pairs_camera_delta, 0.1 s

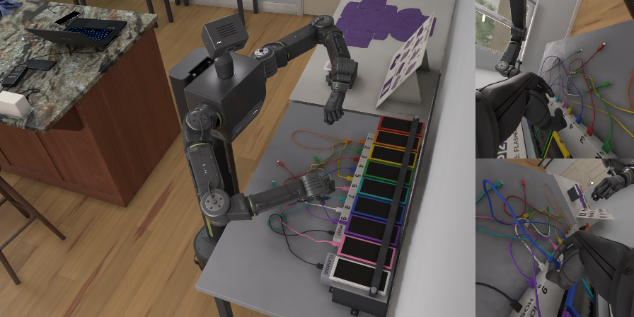R 296 138 1577, 35 70 63, 25 -71 66, 2, tips 14 28 91, 15 49 92, 5 38 52, -9 36 47, -18 35 43. L 367 -137 1726, 35 81 47, 70 -56 44, 15, tips 14 -20 91, 14 -59 92, 6 -37 62, -8 -34 56, -17 -33 50. Base. Camera 1370, -11 -69 -71

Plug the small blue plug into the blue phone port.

R: position x=+30 y=+3 z=+9 rotation rx=+0.0 ry=+0.2 rz=+0.0 grip=-2 thumb thumb_x=+4 thumb_y=+24 thumb_z=-18 index index_x=+6 index_y=-24 index_z=-20 middle middle_x=+0 middle_y=+0 middle_z=+0 ring ring_x=+0 ring_y=-1 ring_z=+0 little little_x=+0 little_y=+0 little_z=+0 | L: position x=+0 y=+0 z=+0 rotation rx=-0.1 ry=+0.0 rz=+0.0 grip=-1 thumb thumb_x=+0 thumb_y=+0 thumb_z=+0 index index_x=+0 index_y=+0 index_z=+0 middle middle_x=+0 middle_y=+0 middle_z=+0 ring ring_x=+0 ring_y=+0 ring_z=-1 little little_x=+0 little_y=+0 little_z=-1 | base forward=+0 left=+0 turn_left=+0.0
